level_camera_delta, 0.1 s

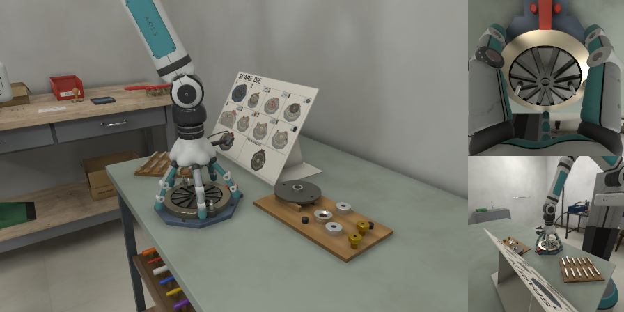R -101 400 754, 1 100 0, -38 1 -92, 158, tips 0 -97 143, 90 -30 144, 55 76 144, -55 76 144, -90 -30 144. Base. Camera 433, -1 37 93, 100 3 0

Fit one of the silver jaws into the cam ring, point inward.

R500500500500500500499t500499500i502500499m502502498r499501499l499500499
